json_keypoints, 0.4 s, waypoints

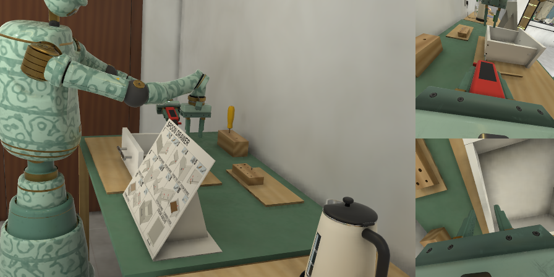R 590 -56 144, -2 -1 -100, -98 -21 2, 41. L 529 288 119, 17 -94 -31, -99 -17 -3, 42. Base. Camera 378 -1788 644, 15 95 -28, 99 -13 7
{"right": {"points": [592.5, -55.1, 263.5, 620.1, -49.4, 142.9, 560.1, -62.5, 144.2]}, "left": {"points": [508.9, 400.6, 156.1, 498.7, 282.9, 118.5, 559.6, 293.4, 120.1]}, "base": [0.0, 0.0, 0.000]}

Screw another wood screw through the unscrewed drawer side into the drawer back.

{"right": {"points": [592.6, -55.4, 263.6, 620.2, -49.7, 143.0, 560.2, -62.9, 144.3]}, "left": {"points": [485.6, 410.1, 95.4, 486.0, 287.5, 88.7, 536.4, 298.5, 88.6]}, "base": [-0.1, 0.1, 0.000]}
